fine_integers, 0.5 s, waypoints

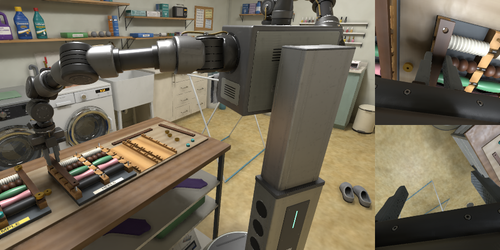R 338 -187 453, 0 0 -100, 0 100 0, 110. L 287 796 95, 1 0 -100, 45 -89 0, 20. Base. Camera -610 589 582, 85 -34 -40, -36 -93 1
33838,-18694,45300,-5,31394,38,11000,28684,79590,9526,30563,7260,103,2002,0,0,0

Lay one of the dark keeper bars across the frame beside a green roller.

33893,-18705,45279,-7,31395,38,11000,28569,79728,9368,30592,7334,37,0,-3,0,5
